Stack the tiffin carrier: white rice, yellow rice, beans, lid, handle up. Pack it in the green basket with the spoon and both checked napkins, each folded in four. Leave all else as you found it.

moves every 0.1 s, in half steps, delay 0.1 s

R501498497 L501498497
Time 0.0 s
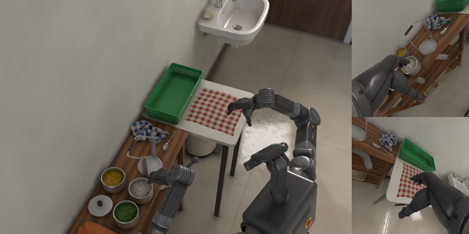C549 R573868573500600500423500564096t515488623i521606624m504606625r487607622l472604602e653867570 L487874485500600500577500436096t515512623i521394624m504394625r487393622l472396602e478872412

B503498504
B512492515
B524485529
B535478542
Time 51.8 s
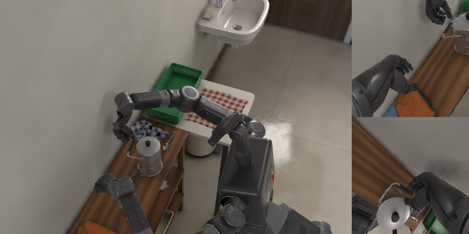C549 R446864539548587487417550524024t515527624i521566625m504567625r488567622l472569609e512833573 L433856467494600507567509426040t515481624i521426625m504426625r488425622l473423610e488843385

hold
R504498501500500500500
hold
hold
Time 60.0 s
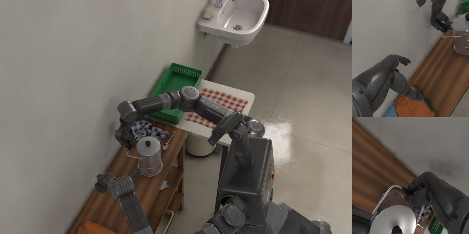C549 R446876541544589486416546527004t515536625i521555626m504556625r488557622l471553609e513839580 L434856468494600506567509426096t515512623i523394624m507394625r490460566l478461560e488842385

R521438492508500527500
R528440490508502529500
R536444489508502527500i500493497l503499500
R540450488507500525500e529472526
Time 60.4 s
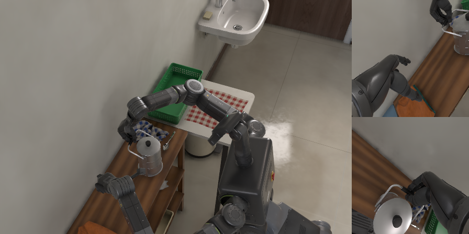C549 R449865540527596492409528529003t515537625i521555626m504555625r488557622l471553609e518834585 L434856468494600506567509426096t515512623i523394624m507394625r490460566l478461560e488842385

R546456486508500527500i500495498m500500499e530470525
R550460484508502527500i500496499m500499499l504498499
R555466482508502527500t500511496i500497499
R557474481507500525500
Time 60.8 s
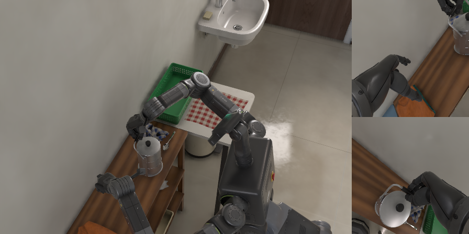C549 R457857537509600498405509530002t515537625i521553625m504554624r488555622l471554610e524828591 L434856468494600507567509426096t515512623i523394624m507394625r490460566l478461560e488842385

R550478484506500521500l503499499
R536484489504500516500
R521488494502500510500l503500500
Ri499494498l502501500
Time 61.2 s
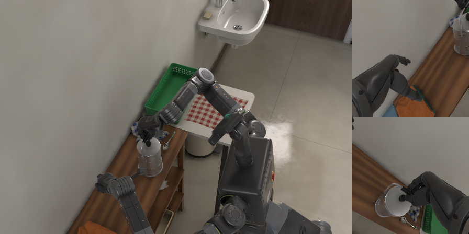C549 R466854534493600503405493530003t516537624i521555625m504554624r488556622l473553609e529826594 L434856468494600506567509426096t515512623i523394624m507394625r490460566l478461560e488843385

Rl501501500
hold
Rl499501500
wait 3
R504474501t500514495i500492497m501497498
